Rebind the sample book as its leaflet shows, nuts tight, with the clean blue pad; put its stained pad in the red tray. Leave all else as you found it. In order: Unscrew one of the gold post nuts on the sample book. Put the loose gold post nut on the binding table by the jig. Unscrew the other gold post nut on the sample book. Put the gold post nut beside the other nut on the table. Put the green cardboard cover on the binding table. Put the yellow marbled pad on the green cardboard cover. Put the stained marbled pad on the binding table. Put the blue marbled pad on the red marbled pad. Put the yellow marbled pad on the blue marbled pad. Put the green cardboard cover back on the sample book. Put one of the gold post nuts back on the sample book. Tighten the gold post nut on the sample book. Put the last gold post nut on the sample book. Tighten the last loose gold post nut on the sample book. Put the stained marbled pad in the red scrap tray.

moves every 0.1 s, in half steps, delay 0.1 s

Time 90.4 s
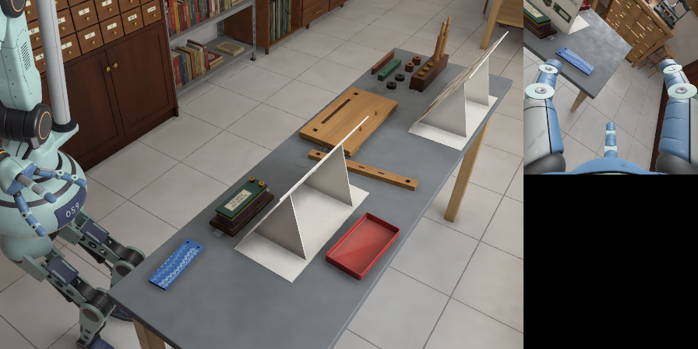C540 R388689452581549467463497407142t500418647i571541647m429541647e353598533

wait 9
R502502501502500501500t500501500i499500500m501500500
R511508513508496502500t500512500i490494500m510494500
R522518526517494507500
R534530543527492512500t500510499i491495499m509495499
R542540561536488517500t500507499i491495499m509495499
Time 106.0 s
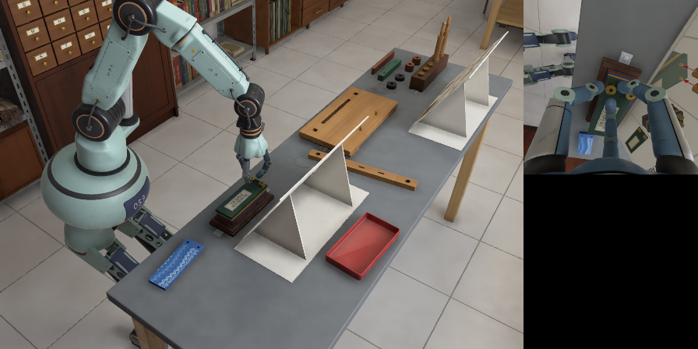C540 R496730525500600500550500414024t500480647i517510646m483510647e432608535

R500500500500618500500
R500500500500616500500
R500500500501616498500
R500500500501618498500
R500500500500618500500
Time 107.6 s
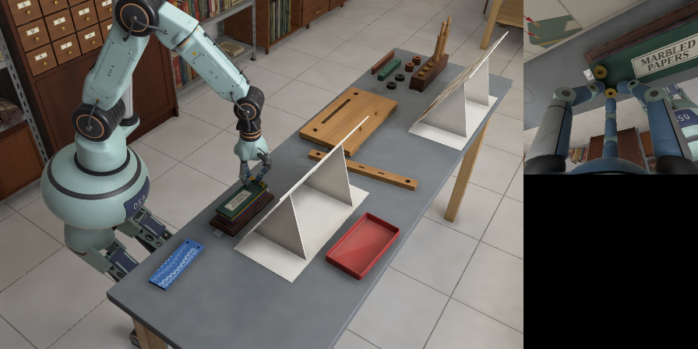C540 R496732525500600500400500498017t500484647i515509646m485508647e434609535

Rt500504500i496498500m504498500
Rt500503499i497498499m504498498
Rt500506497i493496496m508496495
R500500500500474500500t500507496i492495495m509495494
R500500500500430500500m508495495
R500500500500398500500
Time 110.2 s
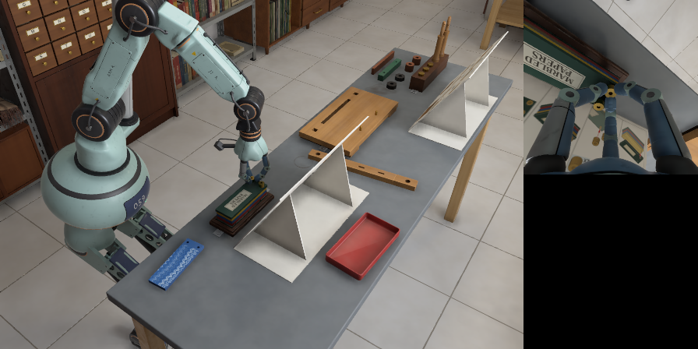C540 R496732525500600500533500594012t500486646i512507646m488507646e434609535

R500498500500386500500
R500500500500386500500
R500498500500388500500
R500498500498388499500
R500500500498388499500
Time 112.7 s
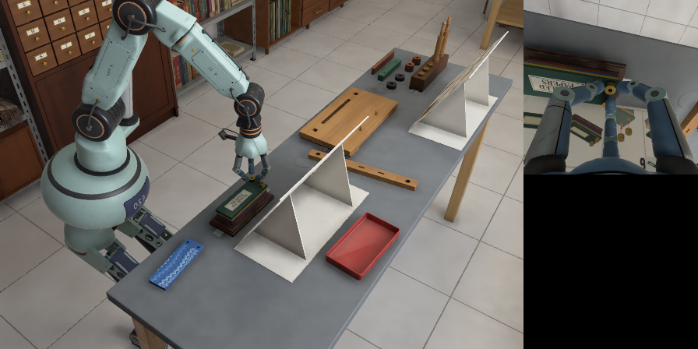C540 R496729525500600500593500537023t500480646i517510646m483510646e432608535

R500500500500616500500
R500500500500616500500
R500500500500616500500
R500500500500618500500
R500500500500616500500
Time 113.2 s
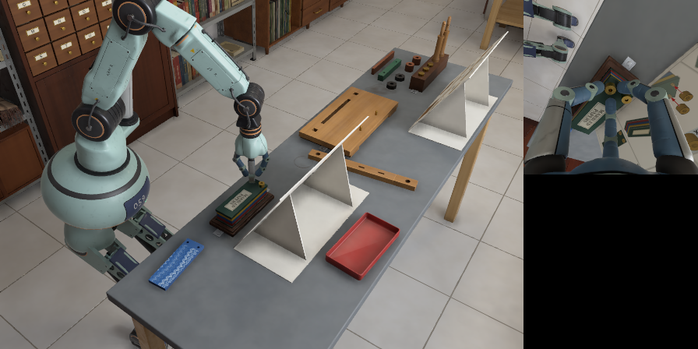C540 R496730525500600500575500434023t500480646i517510646m483510646e433608535

R500500500501616498500
R500500500501618498500
R500500500500616500500
R500500500502616501500
R500500500501616498500
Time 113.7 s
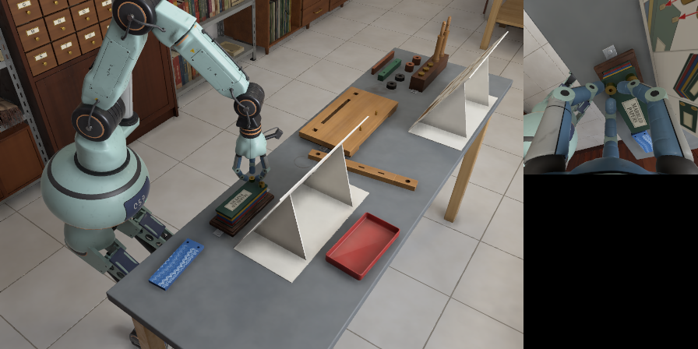C540 R496730525500600500477500403023t500480646i517510646m483510646e433608535

R500500500500618500500
R500500500500618500500
R500500500500616500500
R500504500500598500500
R500512500500564500500
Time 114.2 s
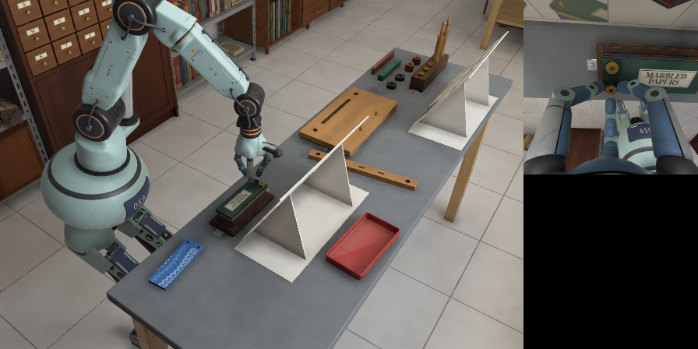C540 R496730525500600500403500475023t500480646i517510646m483510646e433608535

R500514500500532500500
R500508500500512500500
hold
hold
Rt500505500i497498500m503498500
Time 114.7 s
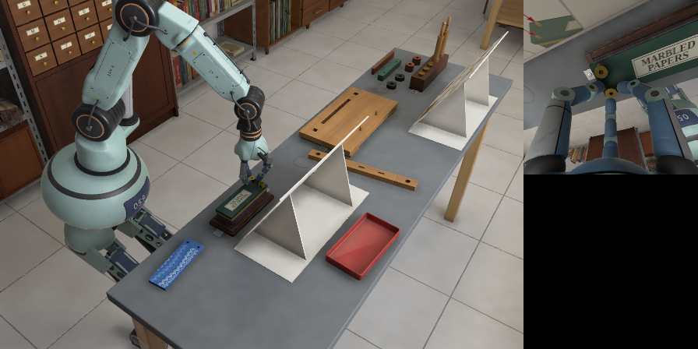C540 R496732525500600500400500497023t500480646i517510646m483510646e434609535

hold
Rt500505500m503498500
Rt500504500i497498500m504498500
Rt500499500i497498501
Rt500502499i498499499m502499499
Rt500506497i494496496m506497496
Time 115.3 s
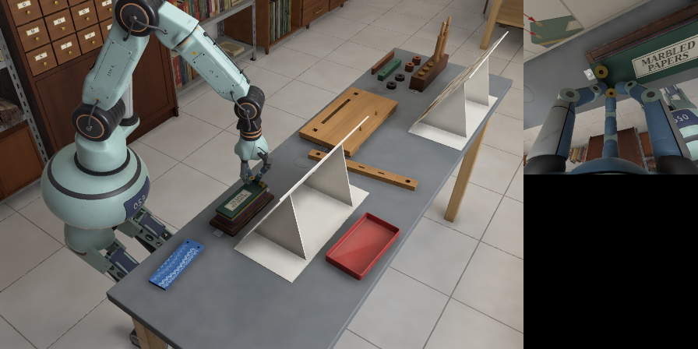C540 R496732525500600500400500497014t500485647i513508646m487507646e434609535

Rt500510495i490494493m510494494
R500500500500492500500t500510495i489494494m511494494
R500500500500454500500
R500498500500412500500
R500498500500390500500
R500500500500388500500i491493494
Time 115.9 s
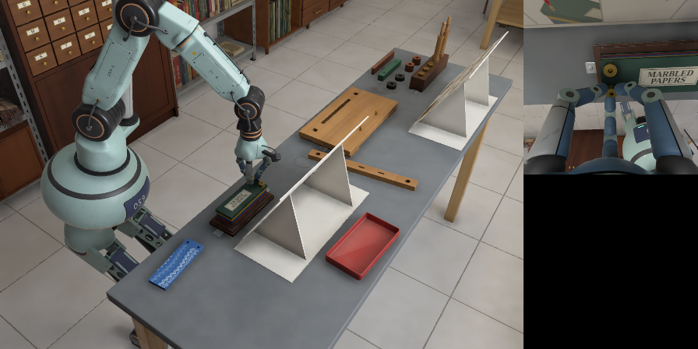C540 R496732525500600500416500445012t500487646i512508646m487506646e434609535

R500500500500388500500
R500498500500388500500
R500498500500386500500
R500498500500386500500
R500498500500386500500
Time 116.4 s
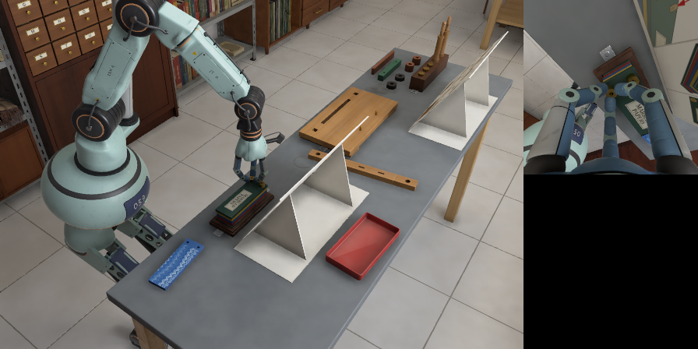C540 R496732525500600500506500400012t500487646i512508645m487506646e434609535

R500500500500386500500
R500500500500386500500
R500498500500388500500
R500498500500388500500i492492495m512496494
R500498500500388500500
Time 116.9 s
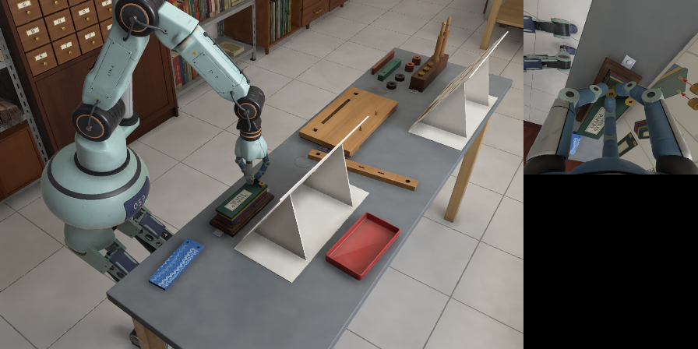C540 R496732525500600500590500457012t500487646i512508645m487506646e434609535

R500498500500388500500
R500500500500388500500
R502500501500388500500
R502498501500388500500
R500498500500388500500
